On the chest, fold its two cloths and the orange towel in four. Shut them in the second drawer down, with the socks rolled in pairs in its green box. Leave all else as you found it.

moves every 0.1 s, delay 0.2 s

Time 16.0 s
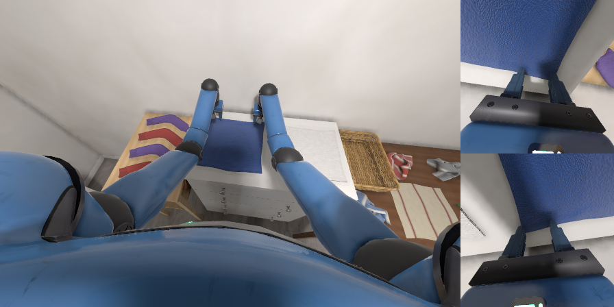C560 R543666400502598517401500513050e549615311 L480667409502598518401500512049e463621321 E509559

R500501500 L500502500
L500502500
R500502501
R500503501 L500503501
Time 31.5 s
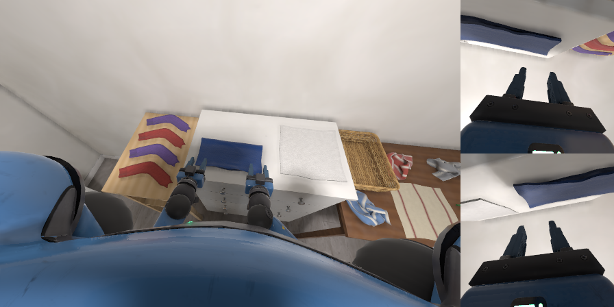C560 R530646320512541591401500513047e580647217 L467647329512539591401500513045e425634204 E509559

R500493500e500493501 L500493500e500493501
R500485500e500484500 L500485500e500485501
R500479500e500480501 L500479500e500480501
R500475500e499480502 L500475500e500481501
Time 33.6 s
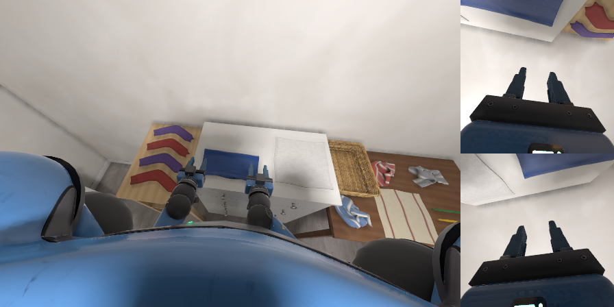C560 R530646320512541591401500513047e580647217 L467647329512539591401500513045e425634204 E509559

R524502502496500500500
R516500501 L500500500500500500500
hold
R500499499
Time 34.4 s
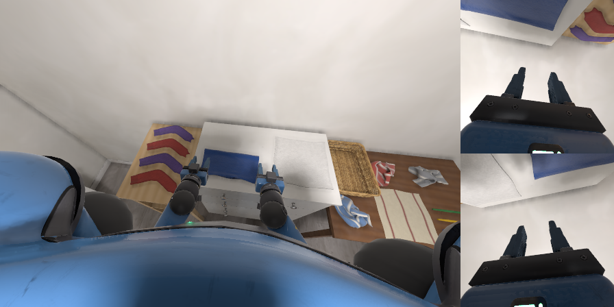C560 R539647321511545589401500513047e579645208 L470648331511544589401499512048e425637210 E509559

R508503505498501501503 L505504507497500500505
R516506510496501501500 L510510515493501500500
R525509515494500500500 L516516522489501501500
R531511517493500501500 L521520525486500502500
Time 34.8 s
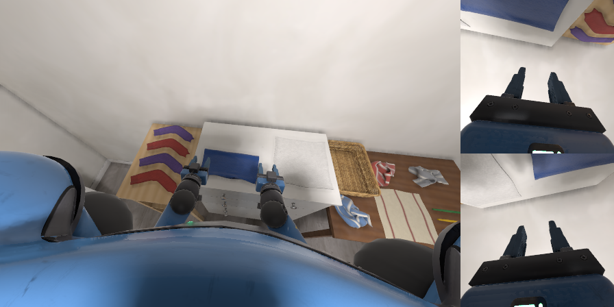C560 R542648323512547587401499514048e574645207 L471650333511547588401500512048e428641215 E509559

R532510515493500501500 L524518522486500502500
R531509511494500501500 L524516517486500503500
R530508507494500501500 L525514511485499503500
R530506505494500500500 L526511507485499503500
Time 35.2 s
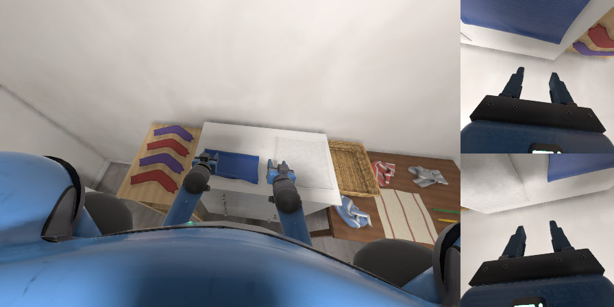C560 R555652329511556582401500513050e560647207 L481658342509563577401499513053e439650235 E509559

R529506504494500500500 L528510505486499503500
R529507503494500501500 L530509504486499503500
R528506503494500501500 L531509502485499504500
R527505502494501501500 L532510501485499504500
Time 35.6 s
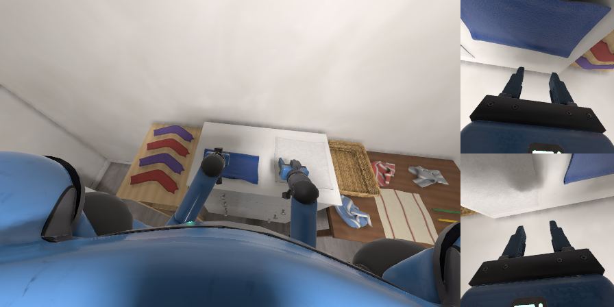C560 R566655331510562578401500513050e554649212 L491663346505577563401498511053e447652250 E509559

R525505501494501500500 L532511500486499503500
R522504501494500500500 L531513498486499503500
R520502501495500501500 L531515497486500503500
R519502500 L532518497486500503500
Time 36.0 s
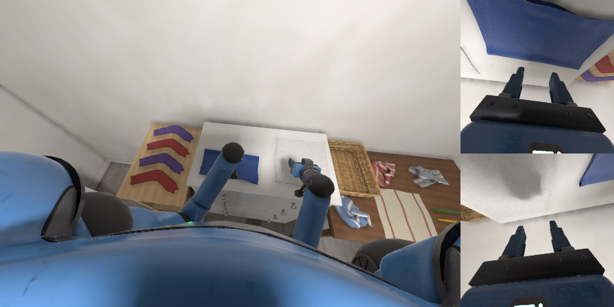C560 R578658332509569572401500513050e551651221 L505667346500589545401494510053e459651265 E509559

R518503500497501500500 L532522497486500503500
R517502501496500500500 L533524495486500502500
R516502501496500500500 L533526495486500502500
R514502500497500500500 L533527494487500503500
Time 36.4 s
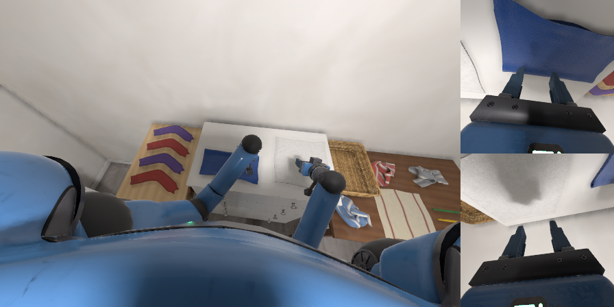C560 R588659333509574567401500513050e553652230 L521677345494597522401491512053e474645279 E509559

R510501499498500500500 L527522494489500502500
R507500499498501500500 L519516495492500501500
L509508497
R501499499500500500500
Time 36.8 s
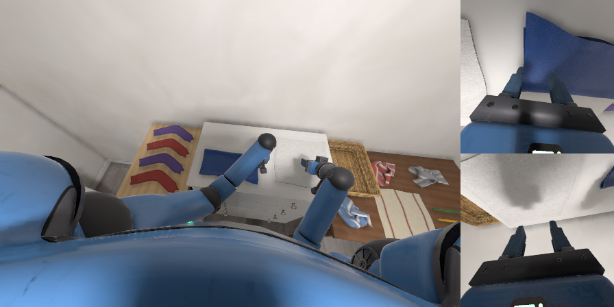C560 R593660333508576564401500513050e554652233 L533687342490599505401489513053e482640285 E509559

hold
hold
L498505501
L497509501500499500500
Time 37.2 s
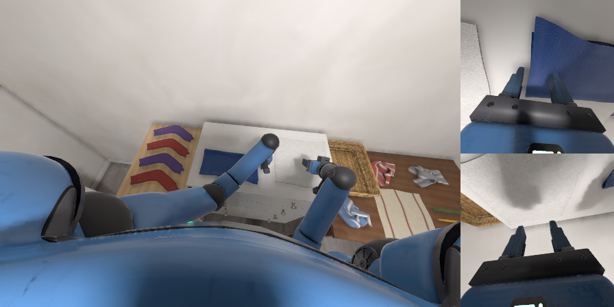C560 R594660333508577563401500513050e554652234 L536689342490599501401490513053e484639286 E509559

L496510500
L496509500
L497506500
hold
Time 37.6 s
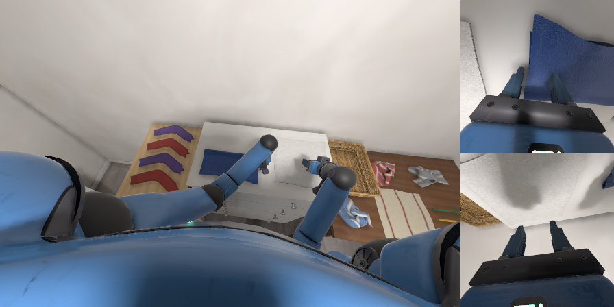C560 R594660333508577563401500513050e554652234 L534693342490599501401490512053e483640286 E509559

hold
R500500500
hold
hold
L500500500
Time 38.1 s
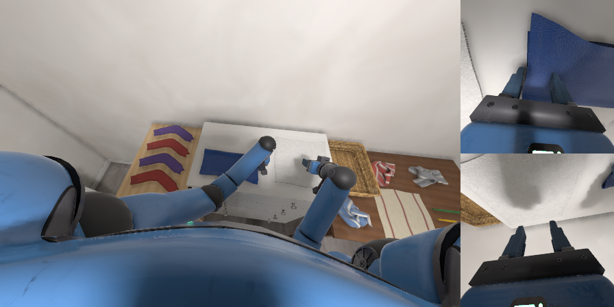C560 R594660333508577563401500513050e554652234 L534694342490599501401490513053e483640286 E509559

L500502500
L500502500
L500502500
L500503500
L500503500
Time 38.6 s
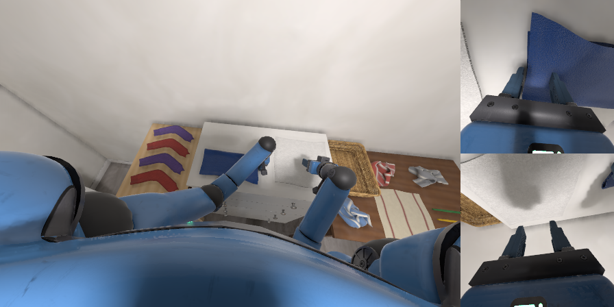C560 R594660333508577563401500513050e554652234 L534695342490599501401490513053e483640286 E509559

L499503500
hold
L499502500500500500495
R500500501
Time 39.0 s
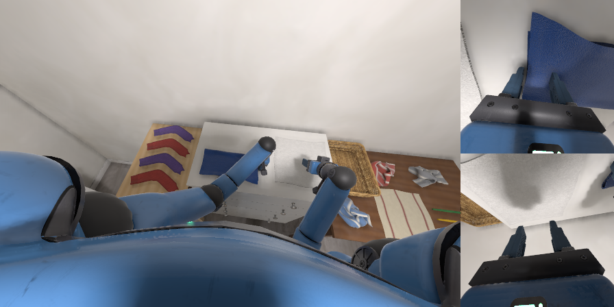C560 R594660333509577563401500513050e554652235 L534695343490599502401490512053e483640286 E509559

L500503500
hold
hold
hold
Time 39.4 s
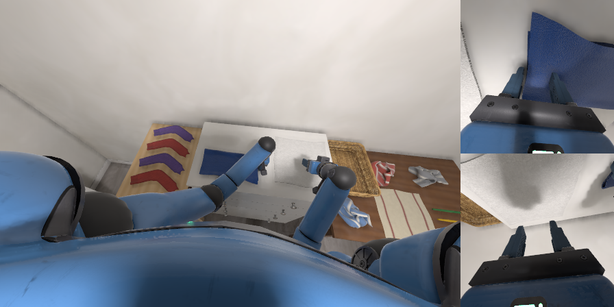C560 R594660333508577563401500513050e554652235 L534695342490599501401490513052e483640286 E509559

L499503500500500500493
L498503500500500501500
L497503500500500502496
L496503500
